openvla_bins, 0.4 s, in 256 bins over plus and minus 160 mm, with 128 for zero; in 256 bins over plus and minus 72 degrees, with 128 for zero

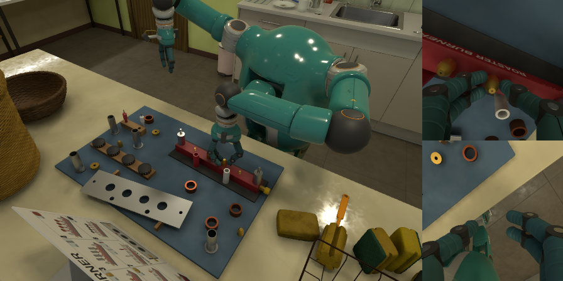R -163 -287 1010, -2 74 68, -38 -63 67, 34, tips 0 -27 146, 12 25 147, -12 25 147. L 43 64 846, -1 79 61, 97 16 -19, 15, tips 0 17 145, 12 -14 146, -12 -16 146. Base. Camera 683, 2 -74 -67

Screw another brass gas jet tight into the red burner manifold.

128 128 128 128 128 128 70 128 128 128 128 128 128 128 128 128 128 122 124 128 87 96 38 128 130 129 128 125 129 128 127 128 128 128 128
